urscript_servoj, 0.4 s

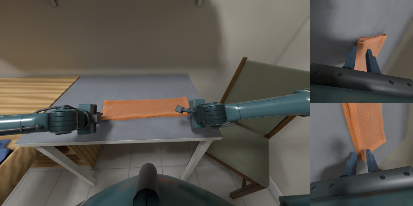R joints 100 52 -119 130 -147 68 7, 473 -193 213, 70 0 -71, 71 0 70, 24. L joints 101 63 -121 132 33 -62 -2, 465 237 214, 69 -1 -73, 73 -1 69, 24. Torso joints 297. Base. Head -3 41. Camera 113 -4 604, 75 -4 -66, -5 -100 0
servoj([1.7424, 0.9076, -2.0833, 2.2770, -2.5729, 1.1886, 0.1169]) # right
rq_move(200) # right
servoj([1.7673, 1.1025, -2.1069, 2.3083, 0.5776, -1.0810, -0.0323]) # left
rq_move(200) # left
set_torso([0.297])
set_base([0.000, 0.000, 0.0000])
set_head([-0.0520, 0.7218])

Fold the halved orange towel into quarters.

servoj([1.8607, 0.9182, -2.0877, 2.2946, -2.3567, 1.1767, -0.1278]) # right
rq_move(184) # right
servoj([1.8424, 1.1388, -2.0673, 2.3179, 0.8173, -1.1074, -0.0822]) # left
rq_move(193) # left
